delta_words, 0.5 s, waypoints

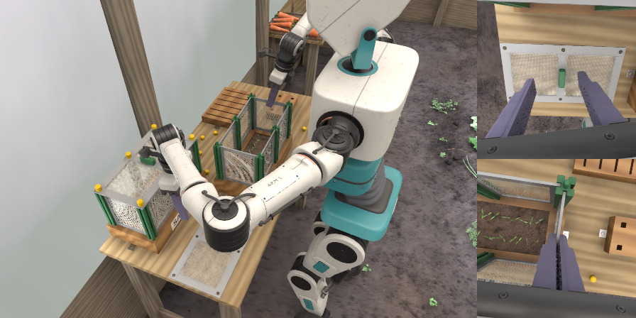R 89 818 1135, -23 97 10, 40 0 92, 3. L -179 833 659, 8 100 -2, 23 0 97, 63. Base. Camera 1025, -3 70 71, 100 4 0

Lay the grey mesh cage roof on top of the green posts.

R right 49 up 44 away 31 tipnear 2 ccw 10 tipright 7 open 29 L right 61 down 115 near 7 tipnear 1 cw 9 tipright 5 close 29 B500500500
